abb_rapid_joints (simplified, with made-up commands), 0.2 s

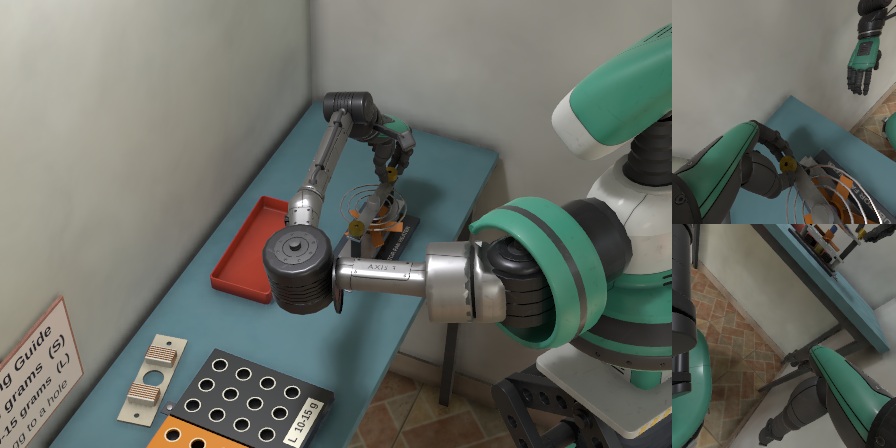R joints -41 42 3 136 43 -45 -25, 261 -200 693, 0 0 -100, 70 71 0, 96, tips 15 -12 123, 21 106 124, 4 106 125, -12 107 122, -28 104 102. L joints 87 49 -77 102 97 -61 -25, 507 83 921, 1 1 -100, -29 96 1, 18, tips 14 -31 124, 24 -63 126, 6 -64 125, -9 -40 62, -21 -39 56. Torso joints 216. Base. Camera -555 938 2123, 59 -41 -70, -57 -82 0
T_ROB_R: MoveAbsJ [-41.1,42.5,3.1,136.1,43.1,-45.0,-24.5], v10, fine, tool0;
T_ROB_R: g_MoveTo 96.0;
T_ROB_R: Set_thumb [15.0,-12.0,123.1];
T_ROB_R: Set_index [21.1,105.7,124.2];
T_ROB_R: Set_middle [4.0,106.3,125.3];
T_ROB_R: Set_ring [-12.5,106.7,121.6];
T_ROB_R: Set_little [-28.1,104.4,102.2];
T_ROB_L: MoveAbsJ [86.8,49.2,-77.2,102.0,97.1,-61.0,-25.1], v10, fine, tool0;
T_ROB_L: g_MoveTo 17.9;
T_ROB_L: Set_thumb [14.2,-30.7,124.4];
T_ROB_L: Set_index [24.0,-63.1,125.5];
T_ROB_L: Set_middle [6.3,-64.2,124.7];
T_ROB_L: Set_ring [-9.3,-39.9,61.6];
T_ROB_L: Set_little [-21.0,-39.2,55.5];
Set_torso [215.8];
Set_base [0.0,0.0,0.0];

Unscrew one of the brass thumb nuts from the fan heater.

T_ROB_R: MoveAbsJ [-41.0,42.5,3.1,136.1,43.1,-45.1,-24.5], v10, fine, tool0;
T_ROB_R: Set_thumb [14.9,-12.0,123.1];
T_ROB_R: Set_middle [3.9,106.3,125.3];
T_ROB_R: Set_ring [-12.6,106.7,121.6];
T_ROB_R: Set_little [-28.2,104.3,102.2];
T_ROB_L: MoveAbsJ [88.4,52.4,-80.3,111.7,77.5,-57.3,11.4], v200, fine, tool0;
T_ROB_L: g_MoveTo 3.0;
T_ROB_L: Set_thumb [18.2,-48.7,118.4];
T_ROB_L: Set_index [22.2,-54.1,122.9];
T_ROB_L: Set_middle [6.2,-56.4,121.6];
T_ROB_L: Set_ring [-10.4,-39.9,58.6];
T_ROB_L: Set_little [-20.0,-40.2,53.6];
Set_base [0.1,0.0,0.0];
